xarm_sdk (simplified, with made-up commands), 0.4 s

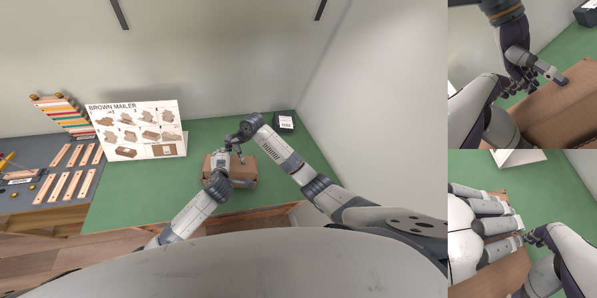R 496 -118 99, -38 -5 -92, 80 49 -36, 96, tips 15 -13 122, 21 100 126, 4 106 125, -12 107 121, -28 104 102. L 450 -65 111, 33 -7 -94, -93 17 -34, 96, tips 16 12 122, 21 -105 124, 4 -107 126, -12 -107 122, -28 -104 102. Base. Head -9 54. Camera 121 -11 705, 58 -9 -81, -15 -99 0
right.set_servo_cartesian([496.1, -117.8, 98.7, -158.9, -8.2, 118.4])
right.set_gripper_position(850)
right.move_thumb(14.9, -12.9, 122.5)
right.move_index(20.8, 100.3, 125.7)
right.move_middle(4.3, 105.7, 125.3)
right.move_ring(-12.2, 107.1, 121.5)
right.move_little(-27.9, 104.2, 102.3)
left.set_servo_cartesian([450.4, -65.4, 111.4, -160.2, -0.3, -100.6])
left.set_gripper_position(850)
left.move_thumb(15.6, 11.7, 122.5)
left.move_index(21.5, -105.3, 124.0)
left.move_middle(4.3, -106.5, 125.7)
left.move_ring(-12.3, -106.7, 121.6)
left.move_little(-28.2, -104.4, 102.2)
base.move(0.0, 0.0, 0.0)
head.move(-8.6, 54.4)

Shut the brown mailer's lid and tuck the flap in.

right.set_servo_cartesian([493.0, -123.3, 92.2, -163.4, -9.1, 118.6])
right.set_gripper_position(730)
right.move_thumb(11.5, -6.6, 122.9)
right.move_index(22.4, 95.6, 126.9)
right.move_middle(4.3, 105.9, 125.3)
right.move_ring(-12.1, 106.8, 121.7)
right.move_little(-28.4, 104.6, 101.7)
left.set_servo_cartesian([439.4, -61.4, 119.8, -157.8, -0.2, -101.0])
left.move_thumb(14.0, 7.9, 123.3)
left.move_index(21.5, -105.4, 123.9)
left.move_middle(4.4, -105.8, 125.6)
left.move_ring(-12.2, -106.5, 121.5)
left.move_little(-28.2, -104.5, 102.6)
base.move(0.0, 0.1, 0.0)
head.move(-8.5, 54.3)
